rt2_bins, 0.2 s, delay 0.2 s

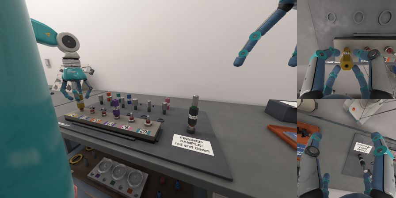R 416 45 1094, 0 0 -100, 0 100 0, 126, tips 0 -73 123, 72 0 123, 0 72 123, -72 0 123. L 172 597 956, 0 -1 -100, 97 -26 0, 43, tips 0 28 123, 27 0 123, 0 -28 123, -27 0 123. Base. Head 50 18. Camera 137 72 1081, 61 73 -30, 77 -64 0

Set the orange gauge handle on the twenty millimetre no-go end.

0 128 128 128 128 128 128 0 128 128 128 128 128 128 128 128 128 128 128 128 143 141 144 128 128 128 149 128 128 128 129 128 128 128 128 128 128 128 128 128 128 128 128 128
